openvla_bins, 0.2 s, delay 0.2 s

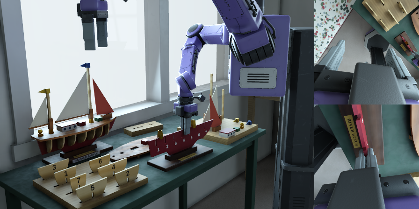R 120 113 1543, 2 97 24, -69 -16 70, 7. L -173 -172 1038, 2 97 24, 18 -24 95, 94. Base. Camera 598, -2 -97 -24

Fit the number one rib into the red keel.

128 128 128 128 128 128 66 128 128 128 128 128 128 255 128 128 128
